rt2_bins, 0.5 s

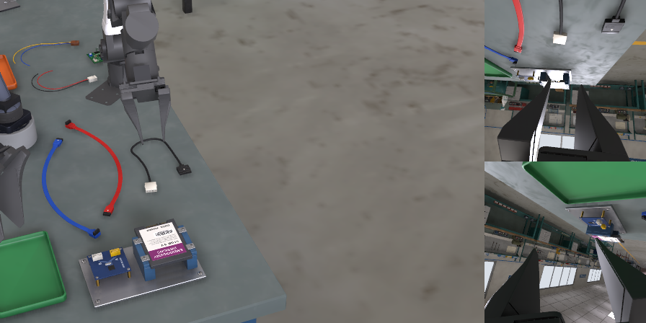R 284 -300 113, 81 5 -58, -33 86 -40, 75. L 325 39 95, 47 -51 -72, 78 62 7, 36. Camera 1065 -954 939, -39 71 -59, 87 49 0

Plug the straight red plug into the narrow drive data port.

0 128 128 128 128 128 128 0 119 47 106 134 149 69 132
